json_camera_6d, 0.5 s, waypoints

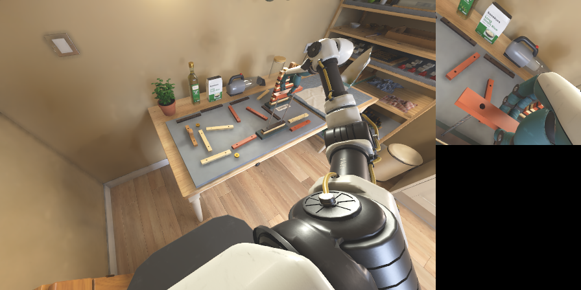R 326 -255 689, -2 62 78, -48 -69 54, 17, tips 16 32 124, 24 64 125, 6 63 125, -10 43 56, -22 42 51. Base. Head -29 49. Camera 666, 2 -63 -78
{"arm": {"position": [0.326, -0.255, 0.689], "rotation": [-0.875, 0.370, -0.311, -0.483, -0.691, 0.538], "gripper": 0.017, "thumb": [0.016, 0.032, 0.124], "index": [0.024, 0.064, 0.125], "middle": [0.006, 0.063, 0.125], "ring": [-0.010, 0.043, 0.056], "little": [-0.022, 0.042, 0.051]}, "base": [0.000, 0.000, 0.000], "head": [-0.498, 0.850]}

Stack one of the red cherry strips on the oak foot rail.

{"arm": {"position": [0.326, -0.161, 0.805], "rotation": [-0.856, 0.398, -0.332, -0.518, -0.662, 0.541], "gripper": 0.002, "thumb": [0.018, 0.052, 0.117], "index": [0.023, 0.054, 0.122], "middle": [0.005, 0.054, 0.121], "ring": [-0.011, 0.043, 0.055], "little": [-0.021, 0.041, 0.051]}, "base": [0.000, 0.000, 0.000], "head": [-0.498, 0.849]}
